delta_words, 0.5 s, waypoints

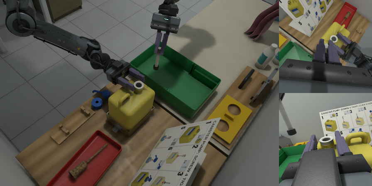R 36 689 536, 74 -18 -65, -66 1 -75, 50. L 109 570 588, -16 70 -69, -97 0 22, 10. Base. Camera 887, 6 82 58, 100 -7 0

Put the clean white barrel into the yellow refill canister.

R left 45 away 21 tipaway 2 ccw 5 tipleft 10 open 16 L left 35 down 3 near 33 tipaway 0 close 10 B500500500
